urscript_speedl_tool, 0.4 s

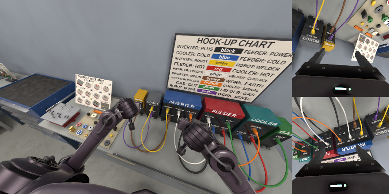R 223 431 272, 33 71 63, -83 -10 55, 100. L -100 431 398, -15 71 69, -99 -4 -17, 100. Base. Camera 1608, 0 66 75, 100 0 0

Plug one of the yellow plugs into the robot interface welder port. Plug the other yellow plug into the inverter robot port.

speedl(in_tool([0.000, -0.002, 0.000, 0.00, 0.00, 0.00]), a=5) # right
rq_move(22) # right
speedl(in_tool([-0.001, 0.004, -0.002, -0.02, 0.00, 0.00]), a=5) # left
rq_move(24) # left
set_base([0.000, 0.000, 0.000])
